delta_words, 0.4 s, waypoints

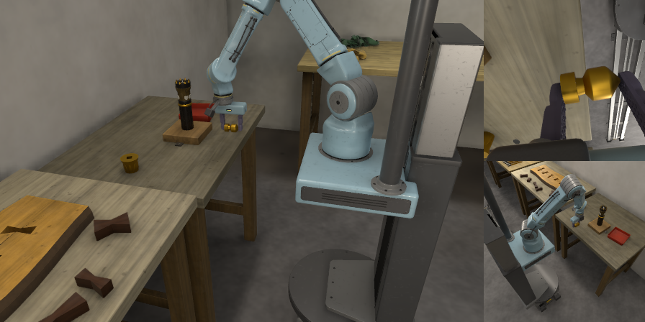R -76 541 1205, 1 100 0, 97 -1 -25, 50. Base. Camera 1419, -1 49 87, 100 3 0

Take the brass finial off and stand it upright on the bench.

R left 86 down 21 near 43 ccw 2 tipleft 1 close 9 B500500500
